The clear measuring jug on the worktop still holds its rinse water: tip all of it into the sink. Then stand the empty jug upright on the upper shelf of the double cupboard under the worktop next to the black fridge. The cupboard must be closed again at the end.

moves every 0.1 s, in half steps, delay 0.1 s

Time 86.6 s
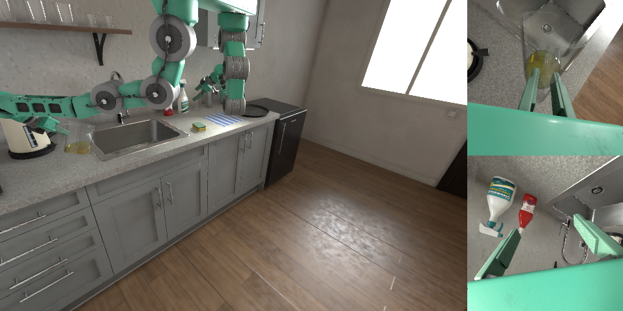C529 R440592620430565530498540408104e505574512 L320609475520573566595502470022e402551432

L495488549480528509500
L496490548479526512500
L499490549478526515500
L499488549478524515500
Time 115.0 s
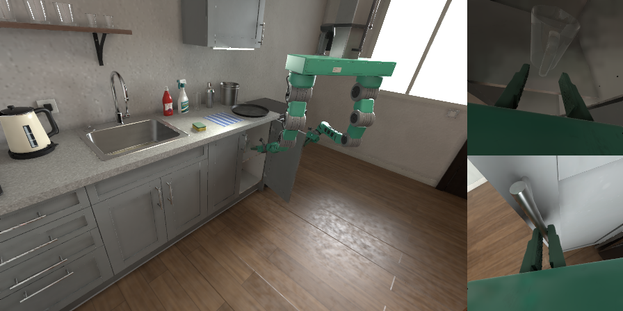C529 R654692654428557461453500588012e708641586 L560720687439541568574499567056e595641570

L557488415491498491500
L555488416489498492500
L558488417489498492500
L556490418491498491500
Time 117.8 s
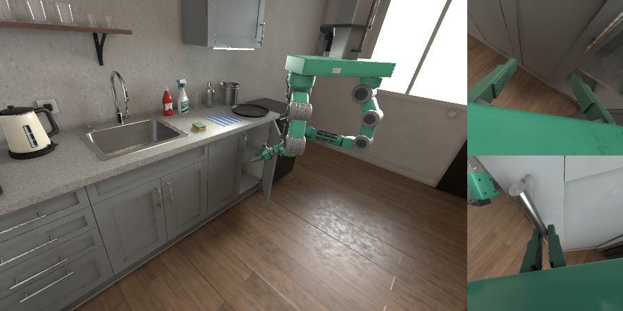C529 R603693637419558498497500600012e725639577 L549702605423558529535500594104e588620507

R403502524501524502500 L424478443503480501500
R405502529500524500500 L432482446500482500500
R404502535500526500500 L437484452500482500500
R402502540500526500500 L451486468501486502500
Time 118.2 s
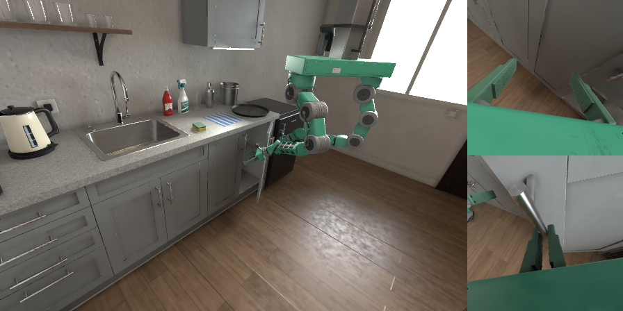C529 R582692640419558512515500599012e718641588 L534698592420558517521500598104e616616505

R402502545500526500500 L468490480501492502500
R407502551500524500500 L485494492500496500500
R410502554500524500500 L495500498
R421502553500524500500 Le507526492
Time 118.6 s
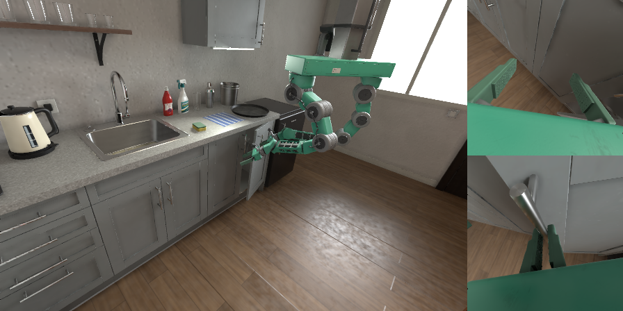C529 R561692648423558526532500595012e700642597 L528696587419557513516500599104e630616513

R431502550500520500500
R449502542500516500500
R466502532500512500500
R481502520500508500500
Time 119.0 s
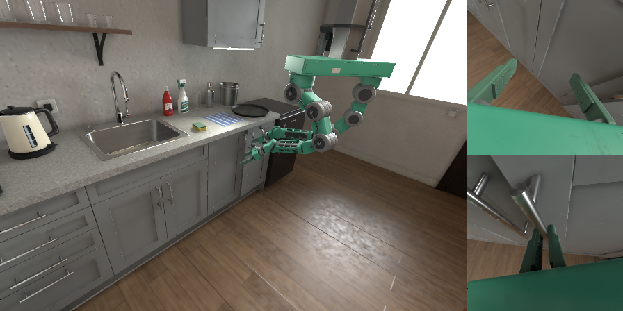C529 R546692657427558537545500589012e682638603 L527696588419557513516500599104e630616513

R487500515500506500500 L505502497500500500500
R488502512500506500500 L504502498
R487502515
hold
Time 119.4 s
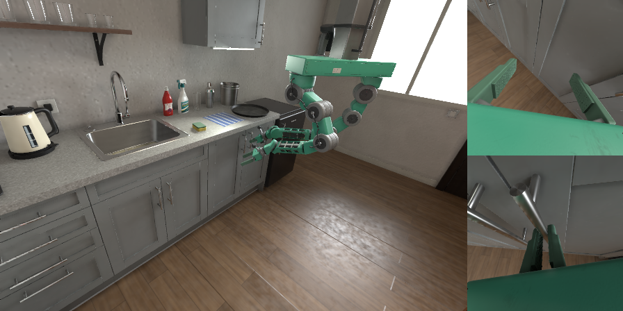C529 R544692659429558540549500587012e676636604 L528696587419557513516500599104e631616513

R486502513
hold
hold
hold
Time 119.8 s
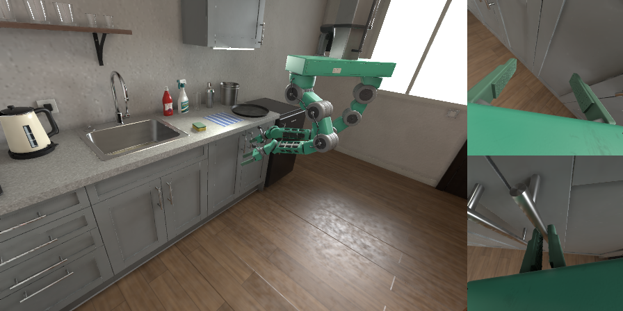C529 R544692659429558540549500587012e676636604 L528696587419557513516500599104e631616513

hold
hold
L493498503
hold
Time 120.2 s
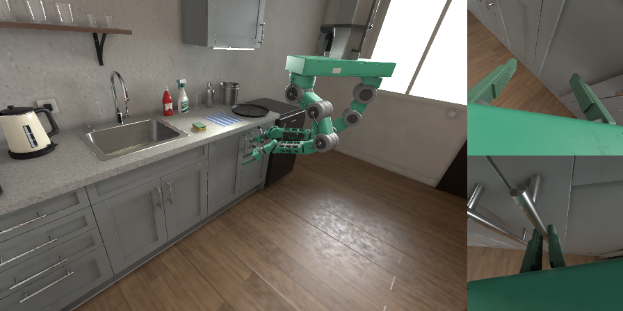C529 R544692659429558540549500587012e676636604 L528696587419557513516500599104e630616513

hold
hold
R485502514500502500530
hold
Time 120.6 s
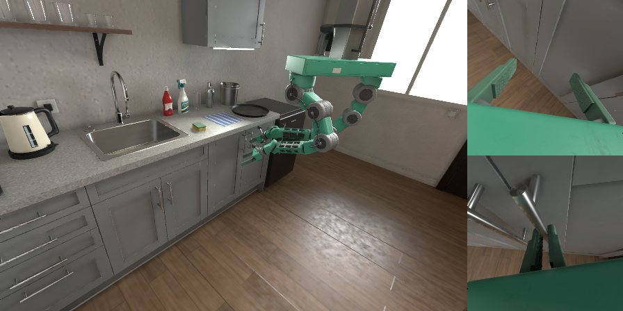C529 R544692659429558540549500587012e676636604 L528696587419557513516500599104e631616514

hold
hold
hold
hold
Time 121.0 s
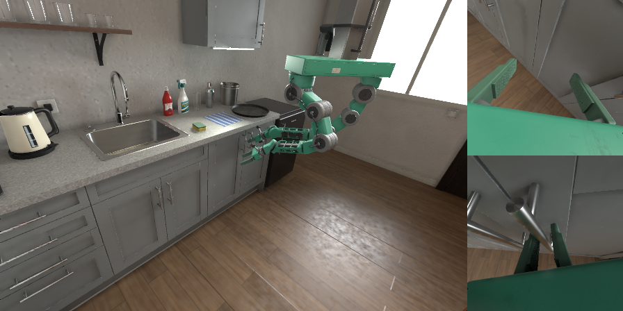C529 R541692661429558541550500587026e674635605 L527696588419557513516500599104e631616514

R505502497
hold
R502496499
R512496492
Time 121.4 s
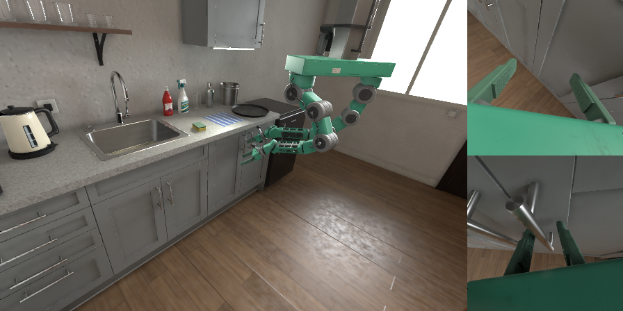C529 R542692661429558541550500587042e674635605 L527696587419557513516500599104e631616514

R526492485 L502500499
R543484475
R559476465500500500540
R571472459500500500540
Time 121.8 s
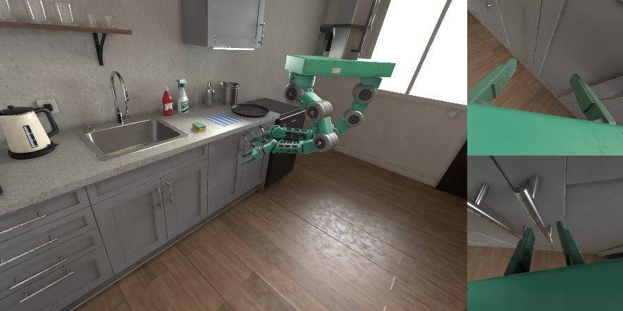C529 R549690657429558541550500587042e681637603 L527696587419557513516500599104e631616514

R577470457500500500540
R576470455500500500540
R567472459500500500540
R550478470500500500540
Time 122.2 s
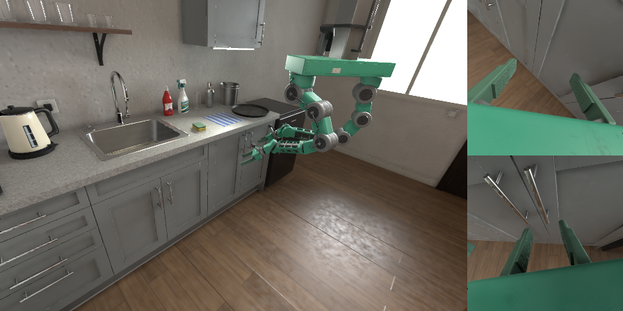C529 R565683648429558540550500587053e698641596 L528696587419557513516500599104e631616514

R530486484501500502540
R513494494501500502537
R502498499500500500500
hold
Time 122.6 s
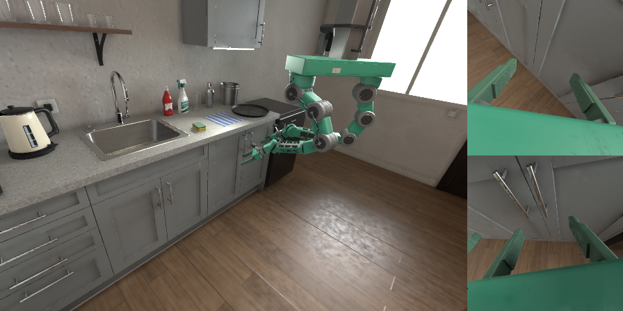C529 R571681645429558541550500587089e707641594 L528696587419557513516500599104e631616514

hold
hold
hold
hold
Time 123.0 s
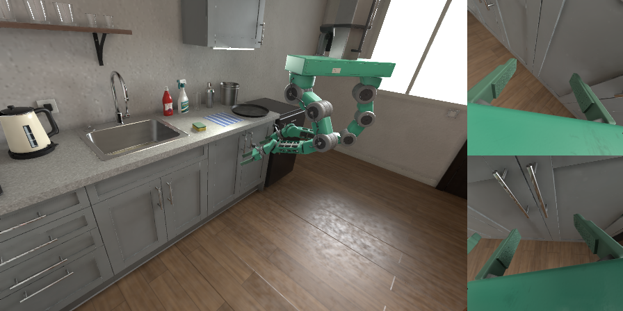C529 R571681645429558541550500587104e707641594 L528696587419557513516500599104e631616514

hold
hold
hold
hold
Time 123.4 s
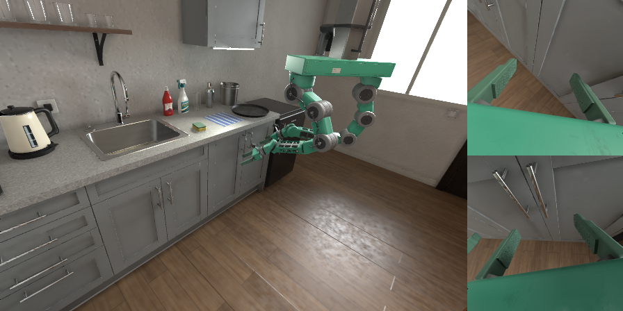C529 R571681645429558541550500587104e707641594 L528696587419557513516500599104e631616514

hold
hold
hold
hold
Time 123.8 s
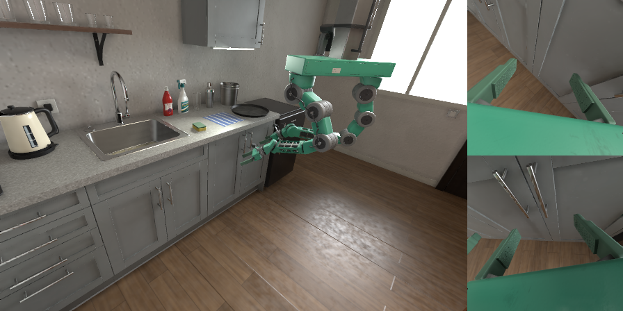C529 R571681645429558541550500587104e707641594 L528696587419557513516500599104e631616514

hold
hold
hold
hold
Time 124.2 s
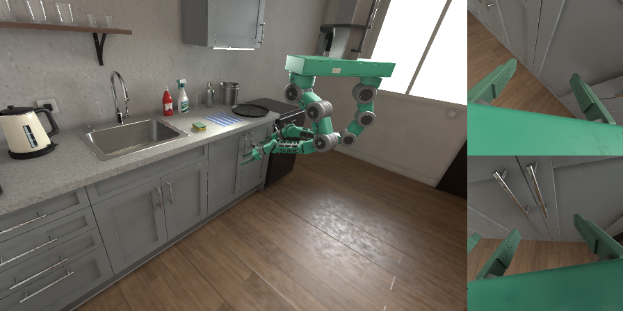C529 R571681645429558541550500587104e707641594 L528696587419557513516500599104e631616514

done
